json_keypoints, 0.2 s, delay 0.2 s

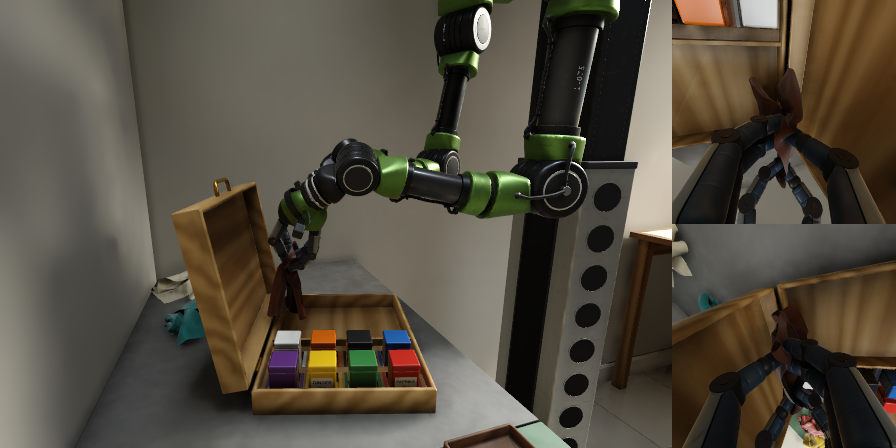R 557 68 172, 29 16 -94, -95 18 -26, 0, tips 0 -7 144, 12 8 146, -12 6 146. L 564 148 172, 25 -28 -93, 95 -12 29, 0, tips 0 6 144, 12 -7 146, -12 -8 146. Base. Camera 530 827 399, -8 -97 -22, -100 9 0
{"right": {"points": [522.6, 49.3, 285.1, 566.9, 66.6, 174.5, 547.9, 70.2, 169.3], "thumb": [0.0, -6.8, 144.4], "index": [11.5, 7.7, 146.2], "middle": [-11.5, 6.4, 146.1]}, "left": {"points": [533.9, 181.3, 283.5, 573.4, 146.4, 175.3, 554.4, 148.7, 169.4], "thumb": [0.0, 6.1, 143.8], "index": [11.5, -7.3, 145.8], "middle": [-11.5, -8.1, 146.1]}, "base": [0.0, 0.0, 0.000]}

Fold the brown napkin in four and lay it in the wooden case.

{"right": {"points": [527.2, 48.9, 281.7, 571.5, 66.2, 171.1, 552.6, 69.8, 165.9], "thumb": [0.0, -1.8, 142.3], "index": [11.5, 4.5, 144.5], "middle": [-11.5, 1.6, 144.1]}, "left": {"points": [537.3, 181.6, 279.4, 577.6, 146.1, 171.6, 558.6, 148.5, 165.6], "thumb": [0.0, 2.2, 142.3], "index": [11.5, -3.7, 144.4], "middle": [-11.5, -3.0, 144.0]}}
